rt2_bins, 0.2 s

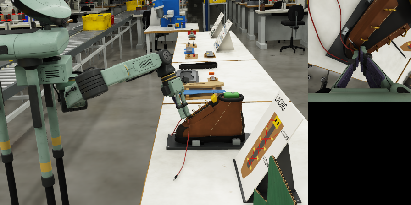R 687 -141 125, 32 -27 -91, 39 -83 39, 2. Base. Camera 463 -1659 647, 7 95 -29, 100 -8 -5

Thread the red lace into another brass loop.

0 128 128 128 128 128 128 218 128 128 128
